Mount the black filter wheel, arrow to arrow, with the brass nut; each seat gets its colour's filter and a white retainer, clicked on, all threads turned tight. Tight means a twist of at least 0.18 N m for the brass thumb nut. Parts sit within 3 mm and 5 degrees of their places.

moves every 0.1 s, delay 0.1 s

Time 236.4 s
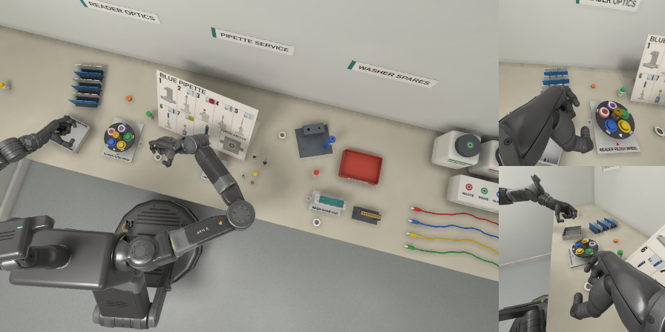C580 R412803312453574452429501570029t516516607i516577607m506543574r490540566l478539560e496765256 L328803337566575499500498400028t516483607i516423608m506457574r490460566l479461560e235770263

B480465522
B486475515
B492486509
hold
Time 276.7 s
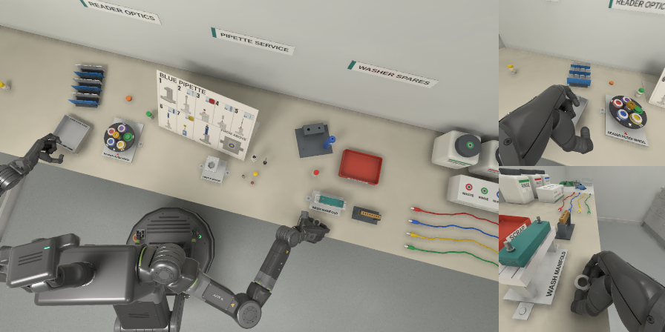C580 R575839252525585547589499455017t517523607i517567608m506543574r490540566l478539559e497790175 L315804323563576516527499404029t516483607i516423608m506457574r490460566l479461560e244762229

Rt500505498i501495497m500500497r500500497l501500497
Rm500500497
Rt501506498i501493498m500500497r500500497
R499494501m500500497r500500497l501500498
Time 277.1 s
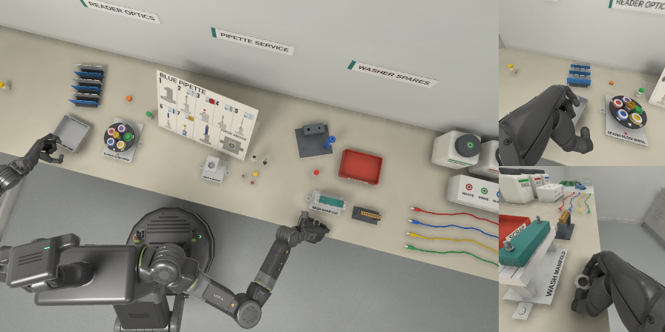C580 R575840252525585547589499455016t517524606i517567607m506543571r490540563l479539557e497790175 L315804324563576516527499404029t516483607i516423608m506457574r490460566l479461560e244762229

R499484501m500500497l501500498
R500469501500496500500t500505498m500500497r500500497l500500498
R500454501500489500500m500500497l500500498
R496447502500483500500e498475483
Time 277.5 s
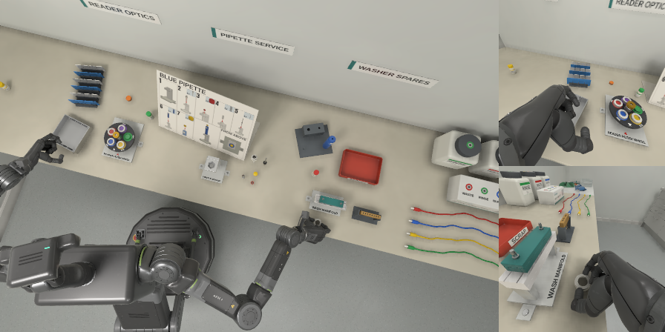C580 R575834252524585547590499456016t518525606i517568608m506544568r490540561l479540555e497788174 L315804324563576516527499404029t516483607i516423608m506457574r490460566l479461560e244762229

R490445504500480500500m500500497r500501497l500501498
R483451505500479500500
R476458507500478499500
R470468509500478499500m500501498r500501499l500501499
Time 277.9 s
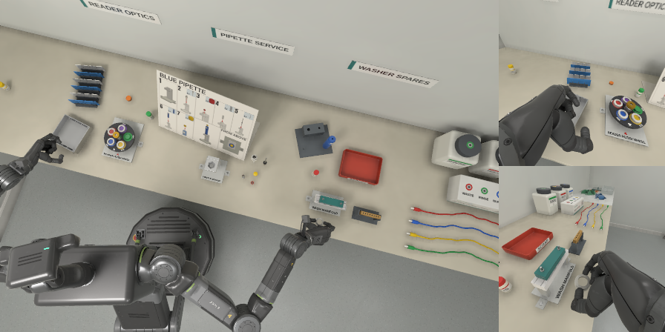C580 R571814253512585551598499479016t518525606i517568608m507544565r490541558l479540552e497777167 L315803323563576516527499404029t516483607i516423608m506457574r490460566l479461560e244762229

R466476510500478500500e490488485
R464483511500479501500
R463489511501479501500r499501499l500501499
R463493512501479500500
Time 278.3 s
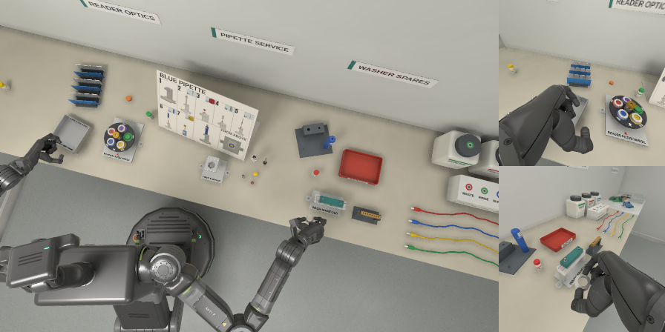C580 R558804256497585552600499508016t518525606i517568608m507545563r490541557l478541552e493772162 L315804323563576516527498404029t516483607i516423608m506457574r490460566l479461560e244762229

R464497511500479500500
R464499511500479500500e493500494
R464499511500479500500e494501495
R464499511500478500500e495503496
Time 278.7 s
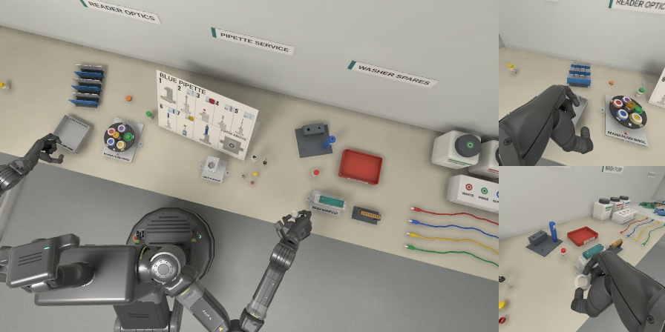C580 R541803260481585549592498539016t518525606i517568608m507545563r490542556l478542551e490770158 L315804323563576516527499404029t516483607i516423608m506457574r490460566l479461560e244762229

R464500511500478500500e498501499
R464500512500478501500e500505501
R464500512500479501500e501506502
R464499512500479500500e503506505
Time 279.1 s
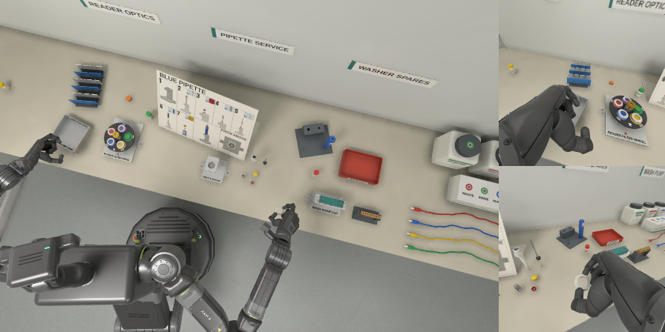C580 R528803263469585543579498561016t518525606i517568608m507545563r490542556l478542551e489770158 L315804323563576516527499404029t516483607i516423608m506457574r490460566l479461560e244763229

R463500512500479500500e504505505
R462499513500478500500e506506506
R461499513500479500500e507506508
R461500513499479500500
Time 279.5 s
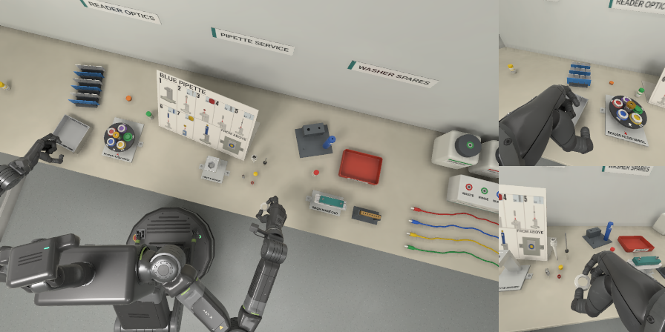C580 R512802267457585531556498583016t518525606i517568608m507545563r490542556l478542551e492773160 L315803324563576516527499404029t516483607i516423608m506457574r490460566l479461560e244762229

R459500513499479501500
R457499514500479501500
R455499515500479500500e514502515
R452499516500478500500e517502519
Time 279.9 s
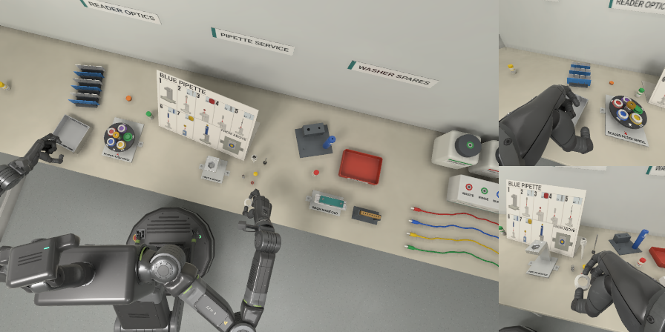C580 R497803271451585519534499594016t518525606i517568608m507545563r490542556l478542551e495773164 L315804324563576516527499404029t516483607i516423608m506457574r490460566l479461560e244762229

R449499518500479500500e520499524
R446500521500481501500e523495529
R444500523500486500500e524491533
R444500525500491500500e524490536
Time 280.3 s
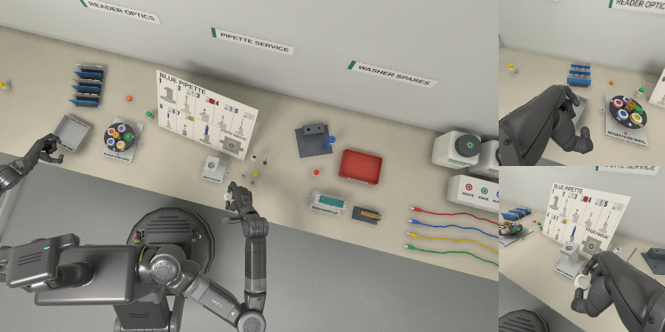C580 R475802277447585503504499600016t518525606i517568608m507545563r490542556l478542551e505771177 L315804324563576516527499404029t516483607i516423608m506457574r490460566l479461560e244762229

R443499526e524488541
R445498528
R446500530
R447500532
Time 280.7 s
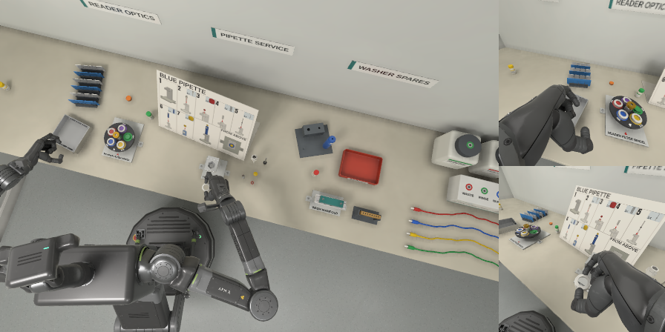C580 R456802286447585500498499600016t518525606i517568608m507545563r490542556l478542551e512767189 L315804323563576516527499404029t516483607i516423608m506457574r490460566l479461560e244762229

R448499534
R448499535
R449499535
R450500536
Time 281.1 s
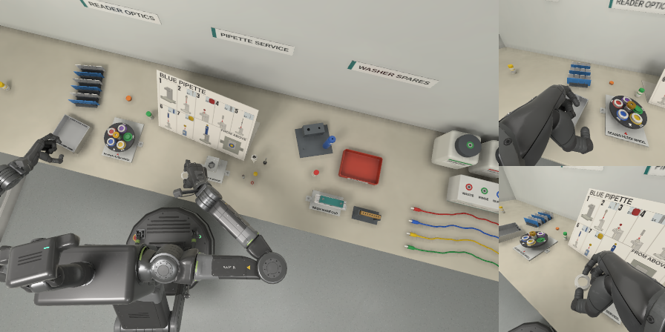C580 R435803298447585500498499600016t518525606i517568608m507545563r490542556l478542551e518758219 L315804324563576516527499404029t516483607i516423608m506457574r490460566l479461560e244762229

R450499536
R449499536e472482580
R449499535e466486573
R450499535e461488566
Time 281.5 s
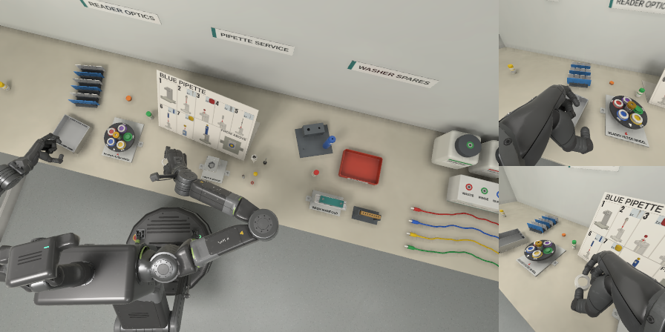C580 R415803311447585500498499600016t518525606i517568608m507545563r490542556l478542551e511751252 L315804324563576516527498404029t516483607i516423608m506457574r490460566l479461560e244762229

R449498534e458494559
R450499534e456497553
R450500534e452498548
R461501527e463498534
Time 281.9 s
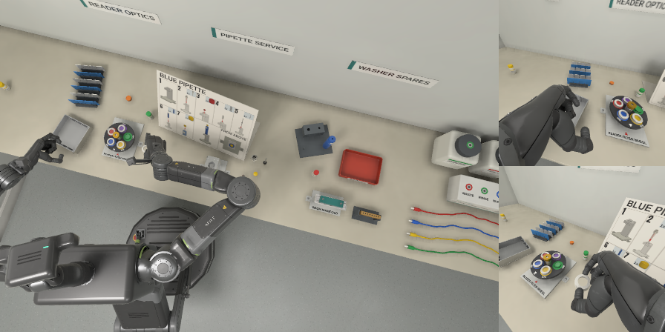C580 R395802325447585500498499600016t518525606i517568608m507545563r490542556l478542551e495747276 L314804324563576516527499404029t516483607i516423608m506457574r490460566l479461560e244762229

R479499514t498505498r500501500
hold
hold
hold
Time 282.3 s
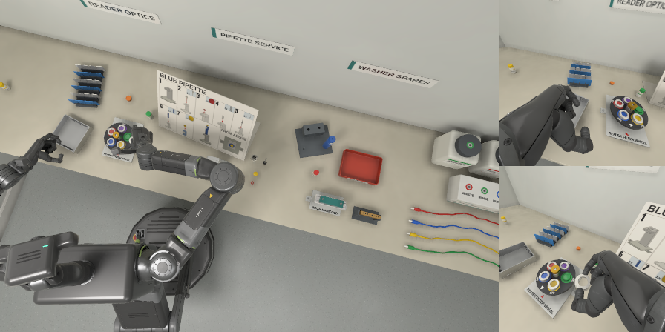C580 R384803332448585500498499600016t516525606i517568608m507545563r490543556l478542551e485747285 L314804324564576516527498404029t516483607i516423608m506457574r490460566l479461560e244762229

hold
hold
R501499499
R502499498t501504499
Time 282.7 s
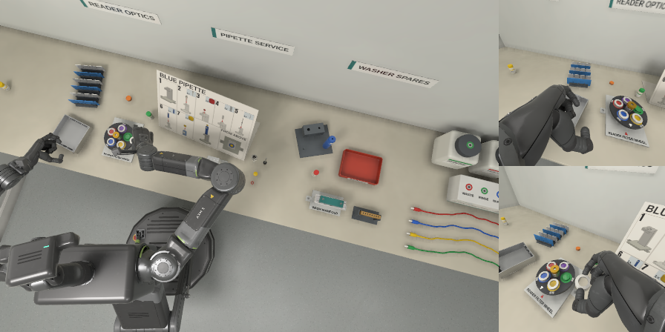C580 R384803332447585500499499600016t516525606i517568608m507545563r490543556l478542551e485747285 L314804324563576516527498404029t516483607i516423608m506457574r490460566l479461560e244762229

hold
hold
hold
R482504512
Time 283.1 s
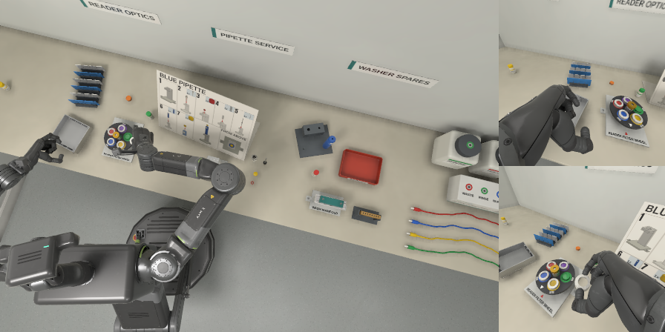C580 R385803331447585500499499600016t516525607i517567608m507545563r490543556l478542551e485747284 L314804324563576516527498404029t516483607i516423608m506457574r490460566l479461560e244762229

R465510525
R457520529e455513529
R464528525e459518523
R478532515e473522514
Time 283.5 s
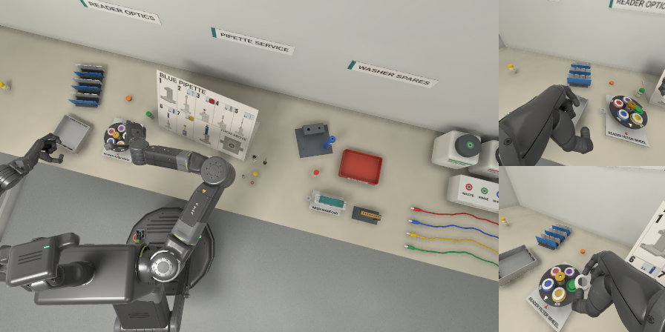C580 R374807339447585500498499600016t516525607i517567608m507545563r490543556l478542551e474749291 L314804324563576516527498404029t516483607i516423608m506457574r490460566l479461560e244762228

R490532506e486523507
R499526500e493519503
R501519499
R501509500
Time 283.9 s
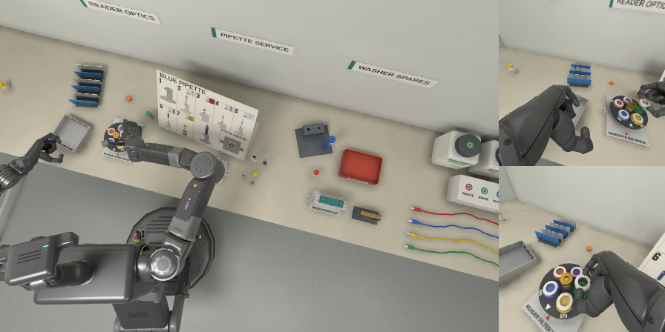C580 R368819343447585500499499600016t516525607i517567608m507545563r490543556l478542551e467757295 L314804324563576516527498404029t516483607i516423608m506457574r490460566l479461560e244762229

hold
hold
hold
hold
hold
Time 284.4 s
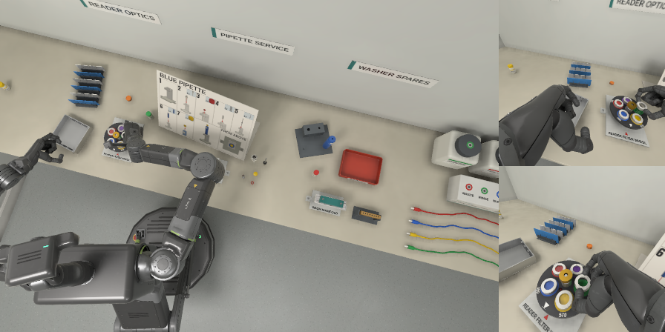C580 R368822343447585500499499600016t516525607i517567608m507545563r490543556l478542551e466759295 L314804324563576516527498404029t516483607i516423608m506457574r490460566l479461560e244762229

hold
Rt501505498
hold
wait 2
R501503499
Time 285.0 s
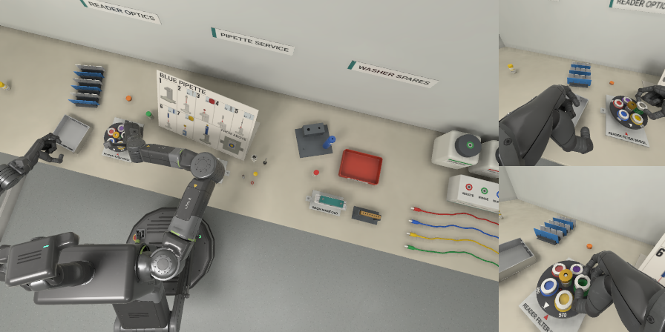C580 R368822343447585500499499600016t517525607i517567608m507545563r490543556l478542551e466759295 L314804324563576516527498404029t516483607i516423608m506457574r490460566l479461560e244762229

R501507499
R500509499
R500509500
R501507500
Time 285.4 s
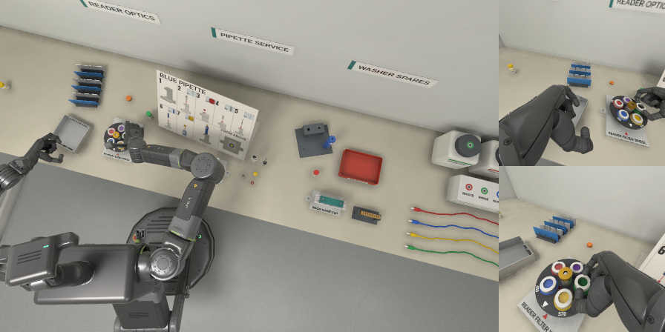C580 R368824343447585500499499600016t517525607i517567608m507545563r490543556l478542551e466761295 L314804324563576516527498404029t516483607i516423608m506457574r490460566l479461560e244762229

R501505499
hold
hold
hold
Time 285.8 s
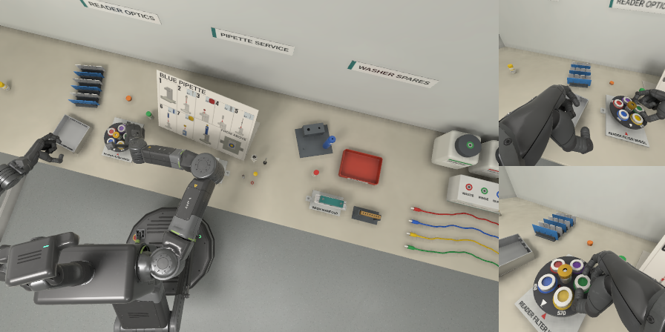C580 R368827343447585500499499600016t517525607i517567608m507545563r490543556l478542551e466763295 L314804324563576516527498404029t516483607i516423608m506457574r490460566l479461560e244762229

hold
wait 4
R500499498500501500500t500503499i500496499
R500498498500502500500t500499500i500499500
R500497498i500501500
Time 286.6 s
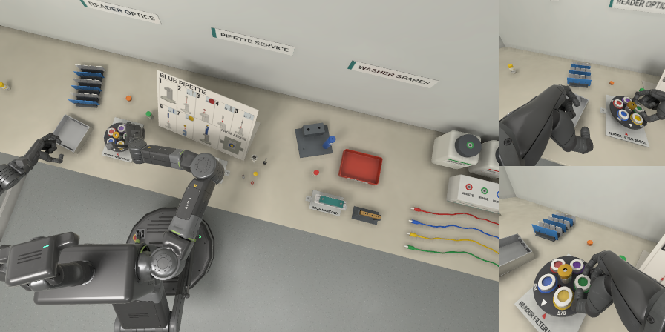C580 R368827343447585501500499600016t517525607i517568608m507545563r490543556l478542551e466763295 L314804324563576516527498404029t516483607i516423608m506457574r490460566l479461560e244762229

R501495499t500498500i500502500
R501491498t500497500i500502500
R502487498t500497500i500502500
R502489498i500503499
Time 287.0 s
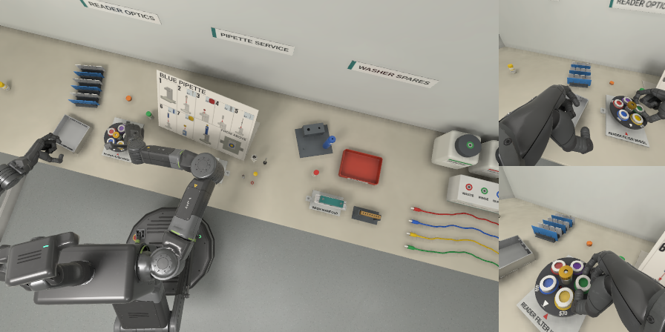C580 R368824342447585501500499600021t517522607i517570609m507545563r490543556l478542551e466762295 L314804324563576516527498404029t516483607i516423608m506457574r490460566l479461560e244762229

Rm500499504r500499502l500498503e501494500
Rm500498507r500498506l500499503
Rm500498508r500499505l501498506
Rm500500506r500499503l501499503
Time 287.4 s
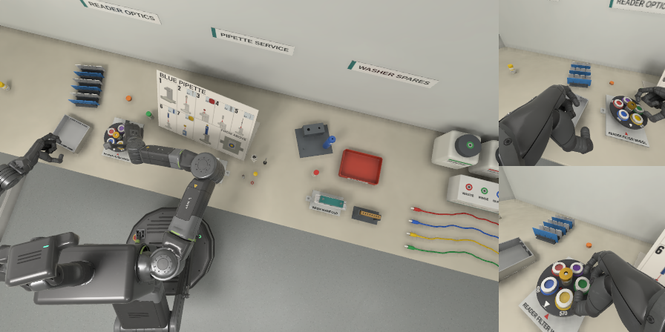C580 R368823342447585501500499600022t517521607i517573608m507543568r490541560l478541553e466760295 L314804324563576516527498404029t516483607i516423608m506457574r490460566l479461560e244762229

Rt500506499i500494500m500501505r500499505l501498505
R501500499i501490500r500499505
Rt500505500i500495500
R501501500i500495500
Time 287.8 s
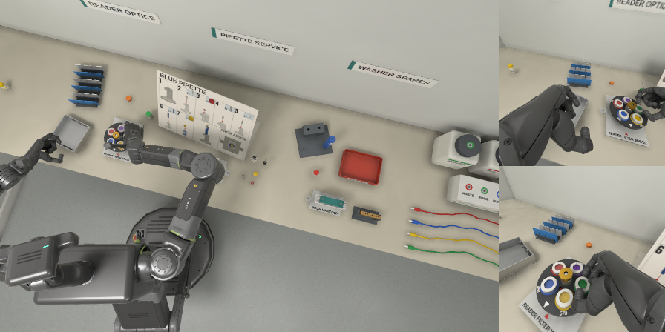C580 R368823342447585501500499600014t517526606i517565608m507543574r490540566l479539559e466761295 L314804324563576516527498404029t516483607i516423608m506457574r490460566l479461560e244762229

Ri500498500
R500500499t500501500
R500500499t500503500
R501501499t500502500
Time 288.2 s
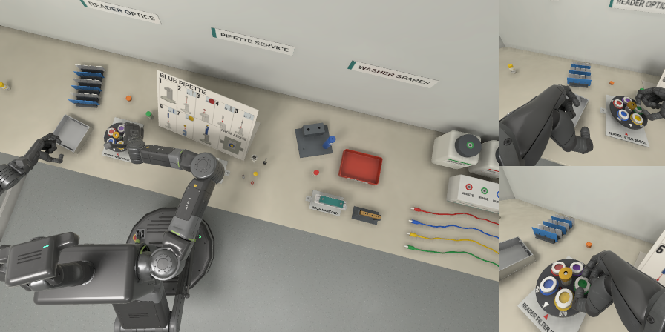C580 R368823342447585501500499600011t517528607i518564608m507543574r490540566l479539559e466761295 L314804324563576516527498404029t516483607i516423608m506457574r490460566l479461560e244762229

R501503499t501505498i501494498m500500499r500500499l500501499
R501507499t500501500i500499500m500500501r501500500l500501500
R501510499t501504498i501496498m499500500r500500499
R501513499t500500501i500503501m500500501r500500501
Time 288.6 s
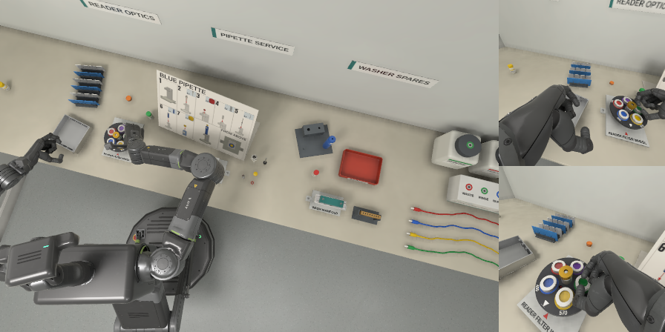C580 R368825342447585501500499600006t518531605i518560607m507543574r490540566l478539559e466762295 L314804324563576516527498404029t516483607i516423608m506457574r490460566l479461560e244762229

R501515499i499503502
R502516499i499504503
R502517500t497498503i498505504
R502518500t497498504
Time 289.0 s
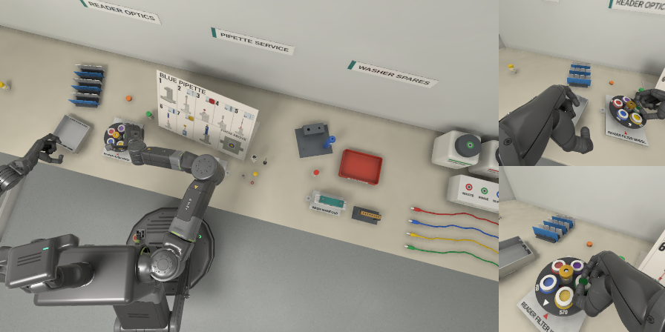C580 R368825342447585502500497600004t520533604i519560605m507543574r490540566l478540559e466764295 L314804323563575516527499404029t516483607i516423608m506457574r490460566l479461560e244762229

Ri498506505
Rt496497505i498506506
Ri498507506
Rt495496505
Rt494495505i497508506
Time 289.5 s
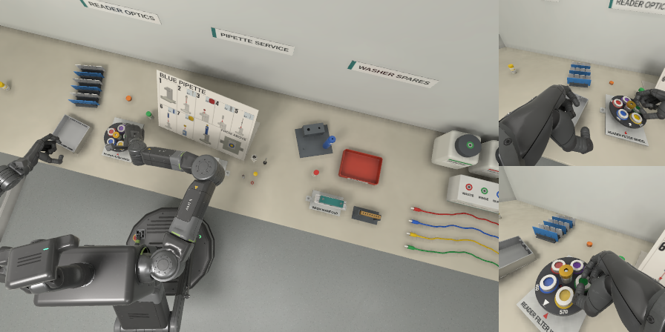C580 R368825342447584503500497600004t519533605i518561606m507543574r490540567l478540559e466764295 L314804323563576516527499404029t516483607i516423608m506457574r490460566l479461560e244762229

R502516500t494492505i497511506
R502511501497501499500t493485505i496519505
R502504502496501498500t492477504i495527504
R503499502t490469507i494536506
R502495500t490471509i496530508
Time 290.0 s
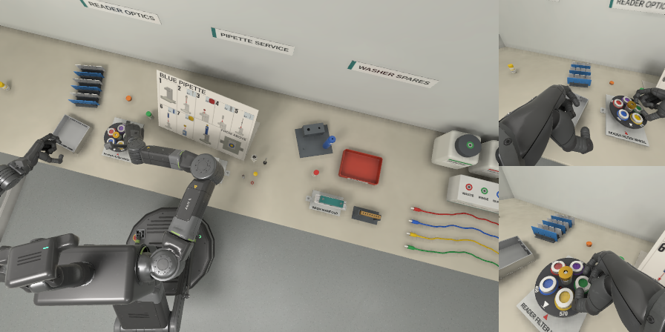C580 R368826343448586500501500600027t514519609i515579611m507543574r490540567l478540559e466763295 L314804324564575516527498404029t516483607i516423608m506457574r490460566l479461560e244762229

R501484499t499490507i500507507
R501481498t501499505i502492505e501486500
R501475499t503506503i502487502e502482500
R504470498500501501500t504505500i501492500e505480498
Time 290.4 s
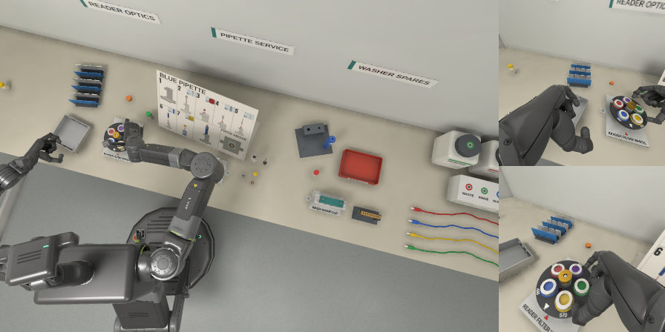C580 R368819343448585500501501600047t511504618i515589618m507543574r490540567l478540559e466758295 L314804324563576516527498404029t516483607i516423608m506457574r490460566l479461560e244762229

R515465495500501502500t504504499e518480492
R529463491500501503500t503502499i500498500e531479484
R543471485500501505500i500499500e544486475
R552480482500501506500
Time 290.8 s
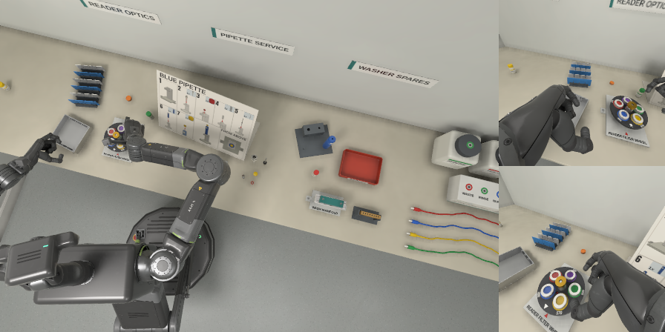C580 R375807341446584501502501600041t515508617i515585618m507543574r490540567l478540559e473752292 L314804324564575516527498404029t516483607i516423608m506457574r490460566l479461560e244762229

R556491481499501506500
R556494481500501506500
R556498481500501506500e547503452
R554500481500500505500e542501450
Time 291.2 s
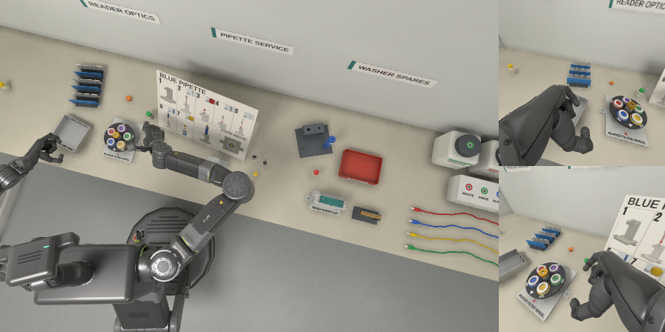C580 R396803334439579502504501600041t515508617i515585618m507543574r490540567l478540559e493751278 L314804324564575516527498404029t516483607i516423608m506457574r490460566l479461560e244762229

R551500483499500505500e534500452
R546500484499501504500
R539500487500501503500
R531500489
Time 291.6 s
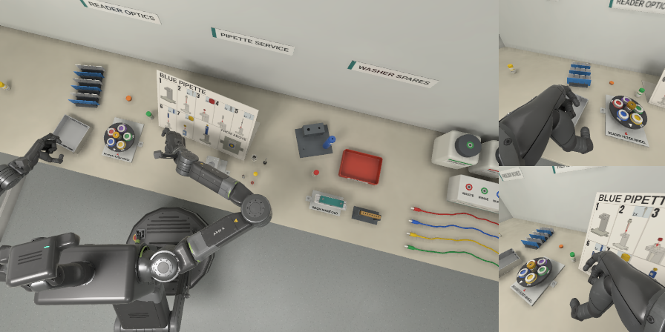C580 R415803328434575502505502600041t515508617i515585618m507543574r490540567l478540559e508752260 L315804324563576516527498404029t516483607i516423608m506457574r490460566l479461560e244762228

R522500493
R514499496
R507499498
hold
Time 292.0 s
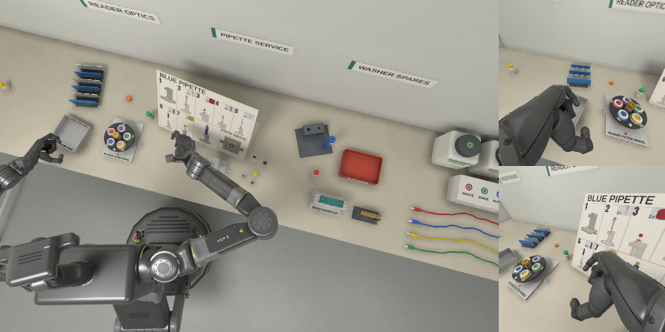C580 R423803325434575502505501600041t515508617i515585618m507543574r490540567l478540559e512753250 L315804324563576516527498404029t516483607i516423608m506457574r490460566l479461560e244762228

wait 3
R500500500
R500500501
hold
hold
R500500500
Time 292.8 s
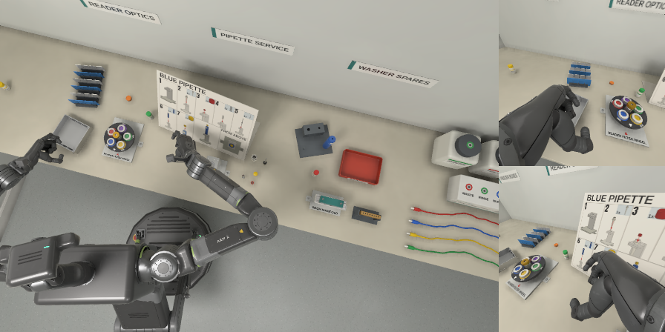C580 R423803326434575502505502600041t515508617i515585618m507543574r490540567l478540559e513753249 L314804324563576516527498404029t516483607i516423608m506457574r490460566l479461560e244762229

hold
hold
hold
hold
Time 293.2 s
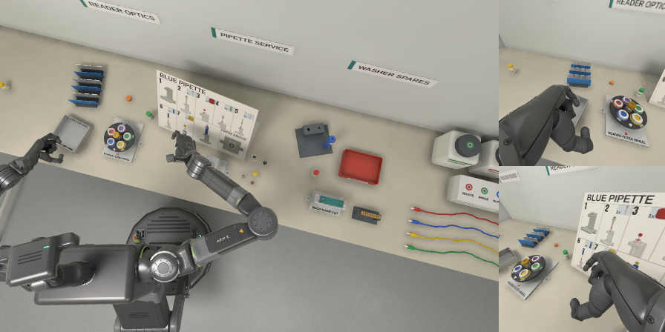C580 R423804326434575502505502600041t515508617i515585618m507543574r490540567l478540559e513753249 L315804324563576516527498404029t516483607i516423608m506457574r490460566l479461560e244762229

hold
hold
hold
hold
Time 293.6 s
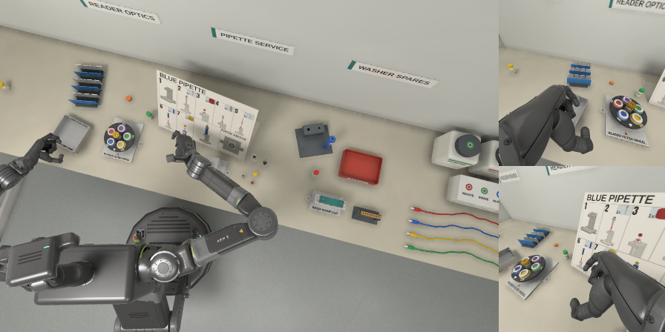C580 R423804326434575502505502600041t515508617i515585618m507543574r490540567l478540559e513753249 L315804324563576516527498404029t516483607i516423608m506457574r490460566l479461560e244762229

done
